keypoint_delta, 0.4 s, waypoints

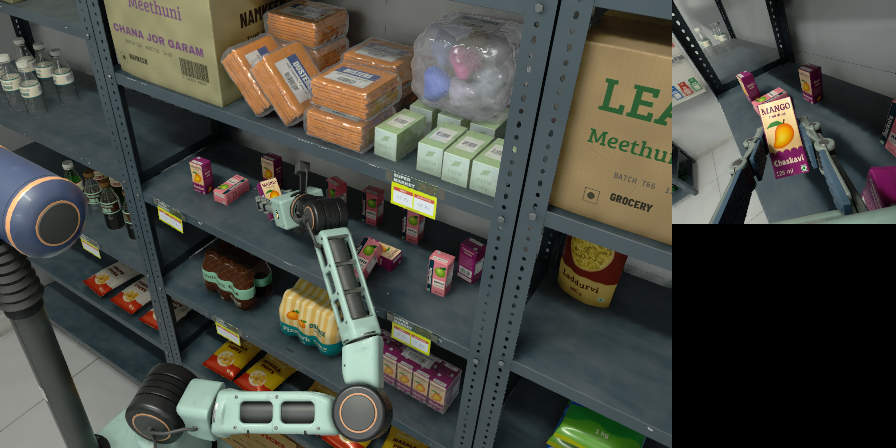R -150 790 1166, -44 40 80, 88 0 48, 41. Base. Camera 2021, -1 59 80, 100 1 0

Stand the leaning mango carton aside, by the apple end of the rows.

R532510381574452562579452518 B500500500
